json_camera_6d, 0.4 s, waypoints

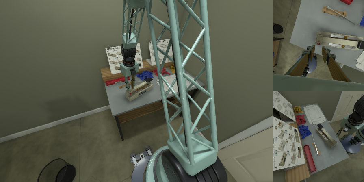R -52 -34 878, 0 70 71, 79 -44 42, 34. Camera 792, 0 -70 -71
{"arm": {"position": [-0.052, -0.034, 0.878], "rotation": [-0.607, -0.565, 0.559, 0.794, -0.436, 0.423], "gripper": 0.034}}

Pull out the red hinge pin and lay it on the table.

{"arm": {"position": [-0.053, 0.019, 0.932], "rotation": [-0.607, -0.566, 0.557, 0.794, -0.428, 0.431], "gripper": 0.034}}
